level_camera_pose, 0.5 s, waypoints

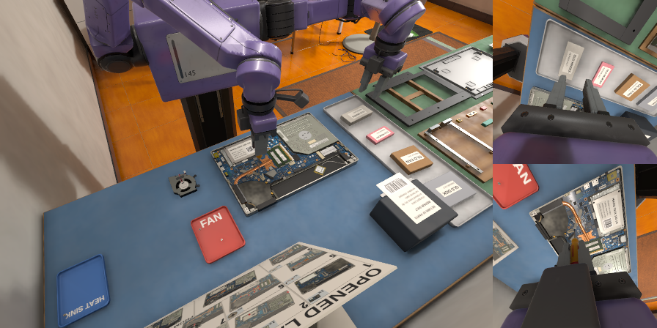R 11 460 419, 0 100 0, -26 0 97, 16. L 345 468 636, 0 100 0, 64 0 -77, 34. Base. Camera 1390, -3 78 62, 100 4 0
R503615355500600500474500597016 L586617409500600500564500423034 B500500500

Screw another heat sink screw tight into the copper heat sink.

R503616355500600500483500598000
